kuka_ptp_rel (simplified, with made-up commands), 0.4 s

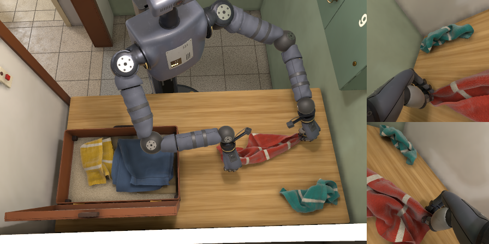R joints 59 14 -78 85 26 -83 79, 579 -4 69, -5 1 -100, 99 -16 -5, 0, tips 15 37 125, 22 52 126, 4 50 127, -13 47 122, -27 49 109. L joints 58 48 -68 73 52 -54 37, 651 358 64, -8 -1 -100, -99 -12 8, 0, tips 14 -37 125, 22 -51 126, 4 -51 126, -13 -47 122, -28 -49 109. Torso joints 739. Base. Camera 715 -332 1402, -31 17 -94, 53 85 -2

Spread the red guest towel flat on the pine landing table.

R: PTP_REL {A1 0.41, A2 0.03, A3 -0.53, A4 -0.13, A5 0.42, A6 0.24, A7 0.30}
L: PTP_REL {A1 0.13, A2 0.00, A3 -0.34, A4 -0.14, A5 0.13, A6 0.21, A7 0.05}
SET_torso({t1 38.0})
